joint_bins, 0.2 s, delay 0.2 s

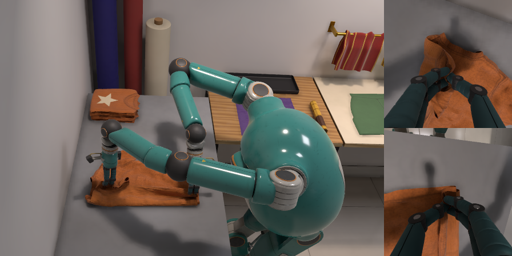R joints 115 51 -92 133 81 -54 18, 322 15 47, -2 34 -94, -2 94 34, 0, tips 0 -5 146, 12 0 145, -12 3 146. L joints 116 14 -82 34 -92 88 -27, 645 -11 62, 9 13 -99, 31 -95 -9, 0, tips 0 5 146, 12 -4 147, -12 -3 147. Torso joints 406. Base. Camera 484 1099 1290, -9 -76 -65, -100 5 9

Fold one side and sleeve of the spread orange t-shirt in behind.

126 130 127 129 124 131 128 0 128 128 128 128 128 128 128 128 128 127 123 126 121 126 127 129 0 128 128 128 128 128 128 128 128 128 128 128 128 128
